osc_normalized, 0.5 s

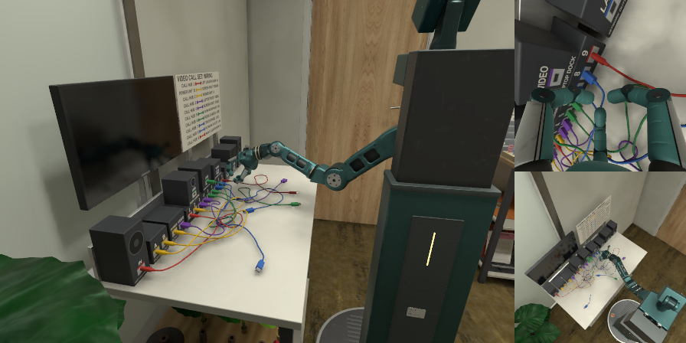R 242 665 61, -3 61 -80, -6 -80 -60, 22, tips 0 -19 136, 18 10 137, -17 10 137. Base. Camera -883 282 535, 91 22 -35, 23 -97 -1

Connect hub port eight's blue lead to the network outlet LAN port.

[0.002, -0.315, 0.195, 0.000, 0.000, 0.000, 0.71, 0.000, 0.000, 0.000, -0.002, -0.001, -0.006, 0.000, 0.000, 0.000, 0.000, 0.000, 0.000]
